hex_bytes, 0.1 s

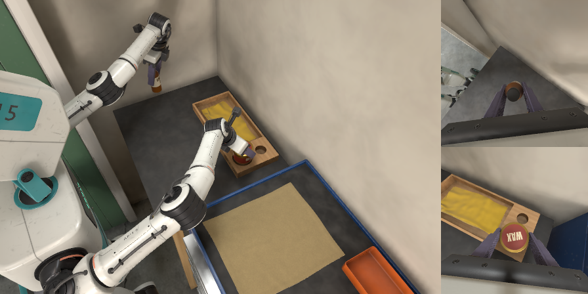R 73 921 719, 37 85 38, 71 0 -70, 75. L -282 822 1006, -26 96 7, 30 1 96, 41. Camera 1014, -1 79 62, 100 1 0

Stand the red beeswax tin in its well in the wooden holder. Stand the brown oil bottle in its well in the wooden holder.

7F97F88028058498047D5800800800800800800C28
